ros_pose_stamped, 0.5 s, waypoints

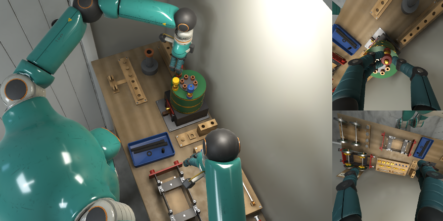R 295 -302 405, 1 -1 -100, 0 100 -1, 126, tips 0 -75 146, 12 74 147, -12 74 147. L 545 117 251, -1 1 -100, 90 44 -1, 14, tips 0 16 145, 12 -15 146, -12 -15 146. Base. Camera 30 -445 1277, 31 38 -87, 80 -61 2
right_pose: {position: {x: 0.2949, y: -0.3024, z: 0.4047}, orientation: {x: 0.000, y: 1.000, z: -0.003, w: 0.003}}
right_gripper: {position: 0.1261}
right_thumb: {thumb_x: 0.0000, thumb_y: -0.0749, thumb_z: 0.1456}
right_index: {index_x: 0.0115, index_y: 0.0737, index_z: 0.1467}
right_middle: {middle_x: -0.0115, middle_y: 0.0737, middle_z: 0.1467}
left_pose: {position: {x: 0.5449, y: 0.1169, z: 0.2507}, orientation: {x: -0.528, y: -0.849, z: -0.002, w: 0.009}}
left_gripper: {position: 0.0145}
left_thumb: {thumb_x: 0.0000, thumb_y: 0.0163, thumb_z: 0.1451}
left_index: {index_x: 0.0115, index_y: -0.0153, index_z: 0.1462}
left_middle: {middle_x: -0.0115, middle_y: -0.0153, middle_z: 0.1463}
base: {forward: 0.0000, left: 0.0000, turn_left: 0.000}

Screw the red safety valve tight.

right_pose: {position: {x: 0.2945, y: -0.3024, z: 0.4048}, orientation: {x: 0.000, y: 1.000, z: -0.003, w: 0.003}}
right_index: {index_x: 0.0115, index_y: 0.0736, index_z: 0.1468}
right_middle: {middle_x: -0.0115, middle_y: 0.0736, middle_z: 0.1468}
left_pose: {position: {x: 0.5433, y: 0.1141, z: 0.2505}, orientation: {x: -0.914, y: -0.405, z: -0.002, w: 0.008}}
left_gripper: {position: 0.0001}
left_thumb: {thumb_x: 0.0000, thumb_y: -0.0066, thumb_z: 0.1341}
left_index: {index_x: 0.0115, index_y: 0.0017, index_z: 0.1392}
left_middle: {middle_x: -0.0115, middle_y: 0.0027, middle_z: 0.1383}
